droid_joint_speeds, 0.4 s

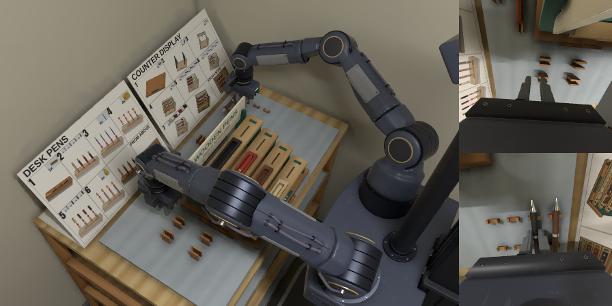R joints 18 66 22 52 -44 67 -80, 641 -287 858, 0 0 -100, 100 0 0, 12. L joints 7 46 8 75 -29 62 -77, 574 247 944, 0 0 -100, -100 0 0, 18. Torso joints 554. Base. Camera 67 712 2058, 32 -52 -79, -84 -54 1

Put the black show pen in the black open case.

[-0.12, -0.28, 0.11, 0.22, 0.00, 0.17, 0.20, 1.00, 0.00, 0.00, 0.00, 0.00, 0.00, 0.00, 0.00, 0.83, -0.001, 0.000, 0.000, 0.000]
